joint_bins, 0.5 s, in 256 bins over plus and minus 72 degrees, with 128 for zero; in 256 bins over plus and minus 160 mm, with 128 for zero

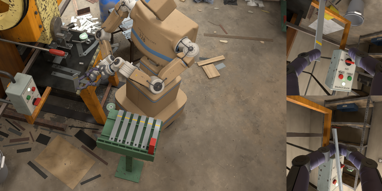R joints 41 20 -81 85 58 -47 -59, 578 -178 60, 96 -8 -28, 7 100 -6, 0, tips 0 -3 145, 0 9 146. L joints 70 -1 -42 83 -67 -53 16, 548 -57 237, 61 -53 -59, 46 84 -29, 46, tips 0 32 146, 0 -31 146. Torso joints 322. Base. Camera 1111 885 1655, -42 -37 -83, -71 70 5

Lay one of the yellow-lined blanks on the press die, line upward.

118 129 135 127 143 139 150 0 128 128 128 128 128 128 142 133 112 121 119 158 115 93 128 128 128 128 128 128 127 128 128 128
